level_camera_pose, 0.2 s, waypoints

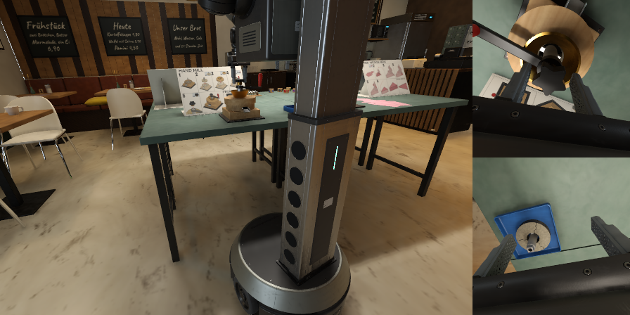R 265 17 1344, 0 100 0, -30 0 96, 110. L 14 74 1198, 0 100 0, -84 0 -54, 57. Base. Camera 1049, -1 40 92, 100 4 0
R566504586500600500470500596110 L504519549500600500416500446057 B500500500

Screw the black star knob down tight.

L504519550500600500445500417057
